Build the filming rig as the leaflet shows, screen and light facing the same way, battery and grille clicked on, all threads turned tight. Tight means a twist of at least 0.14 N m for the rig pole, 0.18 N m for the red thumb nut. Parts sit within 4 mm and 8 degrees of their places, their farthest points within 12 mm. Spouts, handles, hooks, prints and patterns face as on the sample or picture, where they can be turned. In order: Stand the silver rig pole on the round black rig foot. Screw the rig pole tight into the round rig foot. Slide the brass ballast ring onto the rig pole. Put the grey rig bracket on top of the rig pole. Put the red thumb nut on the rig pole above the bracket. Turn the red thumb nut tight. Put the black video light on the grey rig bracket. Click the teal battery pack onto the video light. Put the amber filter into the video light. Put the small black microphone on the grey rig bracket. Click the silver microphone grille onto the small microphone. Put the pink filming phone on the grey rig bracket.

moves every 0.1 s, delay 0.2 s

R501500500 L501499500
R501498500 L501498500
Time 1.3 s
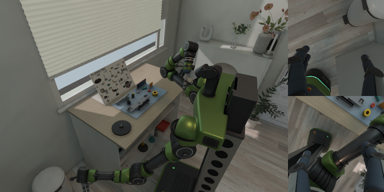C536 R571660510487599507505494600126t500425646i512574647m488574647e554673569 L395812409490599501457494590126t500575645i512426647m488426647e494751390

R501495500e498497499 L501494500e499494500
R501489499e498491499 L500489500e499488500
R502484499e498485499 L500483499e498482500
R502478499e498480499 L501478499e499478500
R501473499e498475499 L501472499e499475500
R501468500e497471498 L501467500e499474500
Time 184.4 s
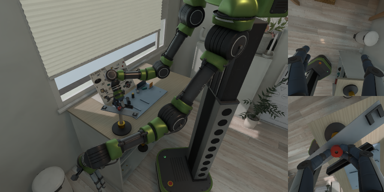C536 R461695479500600500438500579020t500481644i512518646m488518645e533641517 L439693354491600496416494555126t500575645i512426647m488426647e534632391

R501498502499505500500
R501498502499510500500
R501498502500513500500
R501499502500514500500
R501499502500515500500
R501498502500515500500
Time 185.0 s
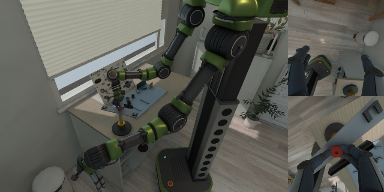C536 R461695479500600500449500586020t500481644i512517646m488518645e535642518 L439693354491600496416494555126t500575645i512426647m488426647e534632391

R501498502500515500500
R500499502500515500500
R501499502500515500500
R501498502500515500500
R501498502499515500500
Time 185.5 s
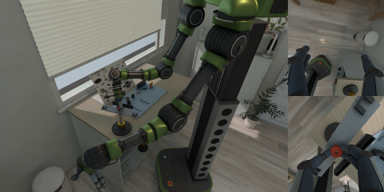C536 R460695479500600500467500594020t500481644i512517646m488518645e538643519 L439693354491600496416494555126t500575645i512426647m488426647e534632391

R500499502499515500500
R501499502500512500500
R501498502500509500500
R501498502500507500500
R501499502500506500500
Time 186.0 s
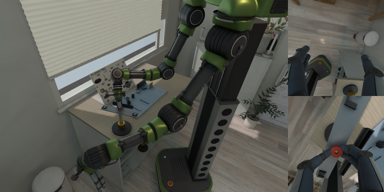C536 R460695479500600500488500599020t500481644i512517646m488518645e542645520 L439693354491599496416494555126t500575645i512426647m488426647e534632391

R501499502500506500500
R501498502500506501500
R501498502499506500500
R501499502499506500500
R501499502500506500500
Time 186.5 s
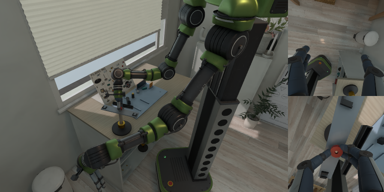C536 R460695479500600500495500600020t500481644i512517646m488518645e543645520 L439693354491600496416494555126t500575645i512426647m488426647e534632391

R501498502500506500500
R501498502500506500500
R501499502500506500500
R501499502500506500500
R501499502500505500500
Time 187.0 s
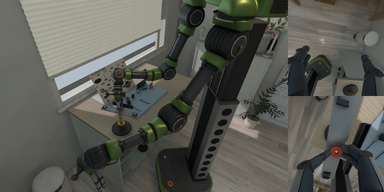C536 R460695479500600500503500600020t500481644i512517646m488518645e544646521 L439693354491600496416494555126t500575645i512426647m488426647e534632391

R501499502500506500500
R501499502500506500500
R501499502500506500500
R501499502499506500500
R501499502499506501500
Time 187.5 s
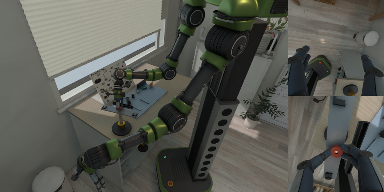C536 R460695479500600500510500600019t500481644i512517646m488518645e545646521 L439693354491600496416494555126t500575645i512426647m488426647e534632391

R501499502500506501500
R501499502500506500500
R501499502500506500500
R501499502500506500500
R501499502500506500500
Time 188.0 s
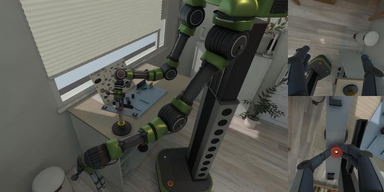C536 R460695479500600500517500599019t500481644i512517645m488518645e546646521 L439693354491600496416494555126t500575645i512426647m488426647e534632391

R501499501500499500500
Rt500532483m500473487
hold
hold
hold
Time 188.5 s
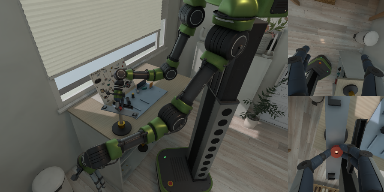C536 R460695479500600500517500598019t500481644i512517645m488518645e546646521 L439693354491600496416494555126t500575645i512426647m488426647e534632391

Rt500517493i500486495m500486495
Rt500499500i500499500m500499500
Rt500499500i500501500m500501500
Rt500498500i500503500m500502500
Rt500498500i500504500m500503500
Rt500494500i500508500m500506500
Rt500493501i500509500m500508500
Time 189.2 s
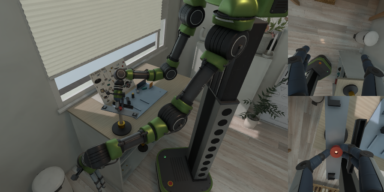C536 R460695479500600500518500598025t500478644i512519646m488521646e546646521 L439693354491599496416494555126t500575645i512426647m488426647e534632391

Rt500496501i500506500m500506500
Rt500498501m500503501
hold
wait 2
R501491501
R501482502
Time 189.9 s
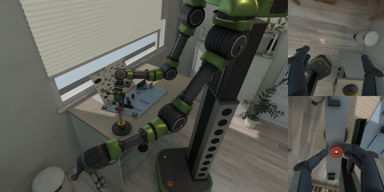C536 R460695479500600500518500598040t500471645i512528646m488528647e546646521 L439693354491599496416494555126t500575645i512426647m488426647e534632391

R501473506500502501500
R502471513501505502500t500502500i500498501m500497500
R504479525502510503500t500506499i500496500m500494499
R505490536504515503500t500502500i500498500m500498500
R506500545505519504500t500508498i500494498m500494498
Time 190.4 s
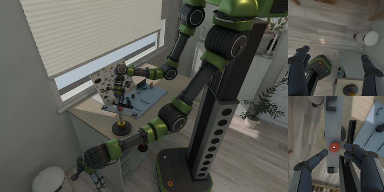C536 R460686481498600501521500598038t500472645i512527647m488527647e547646521 L439693354491600496416494555126t500575645i512426647m488426647e534632391

R506505549506522505500t500499500i500501500m500501500
R506512551506523505500t500498501i500501501
R506519551506522505500
R505526551506522505500
R505532551506522505500
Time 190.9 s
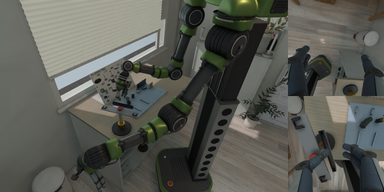C536 R463687501494599509550495586033t500475645i512525646m488525646e557649526 L439693354491599496416494555126t500575645i512426647m488426647e534632390

R506536551506522505500
R506537550506522505500
R506537550507522506500
R506537550507522506500
R506537550506522505500
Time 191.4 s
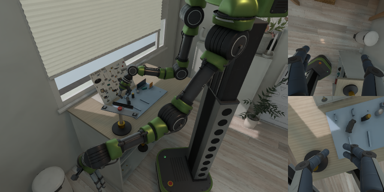C536 R465702524492598520576493564035t500474646i512525647m488525646e569651529 L439693354491599496416494555126t500575645i512426647m488426647e534632390

R505535547506521505500
R504531541505519504500
R504526535505515504500
R503519526504511503500
R503513518503508502500
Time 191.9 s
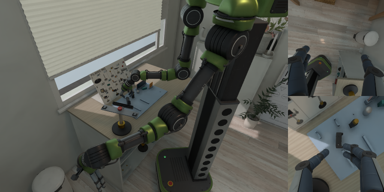C536 R467717544494595531593494536035t500474646i512525647m488525646e573651529 L439693354491599496416494555126t500575645i512426647m488426647e533632390

R502507510
R501503505
hold
R501500501500500501500
hold
